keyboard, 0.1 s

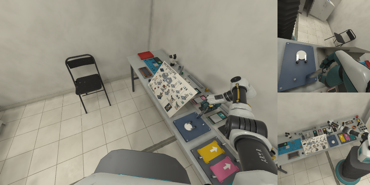R 480 617 378, 0 100 0, -97 0 23, 17, tips 16 31 124, 23 62 125, 6 63 125, -10 43 56, -22 42 51. Base. Camera 783, 0 76 65, 100 0 0

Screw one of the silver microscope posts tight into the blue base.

> d1 e1 x1 thumb -1 3 1 index 1 3 1 middle 0 1 1 ring 0 -2 10 little 0 -3 9
